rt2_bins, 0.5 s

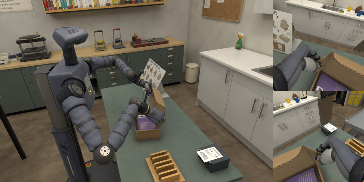R 544 -156 1001, 34 58 -74, 75 -64 -16, 0, tips 16 37 124, 22 50 126, 4 50 125, -12 50 121, -27 49 109. L 544 134 1001, 34 -57 -75, -74 -65 15, 0, tips 16 -41 125, 20 -55 125, 4 -52 125, -12 -49 121, -27 -50 109. Base. Camera 348 -1026 1664, 6 88 -47, 99 -10 -6

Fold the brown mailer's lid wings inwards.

0 113 137 133 125 129 113 250 127 114 133 130 137 132 128 133 130 128 131 129 128 130 128 114 120 133 131 126 140 249 127 145 134 128 118 131 127 122 129 128 124 129 128 127 128 128 128 128
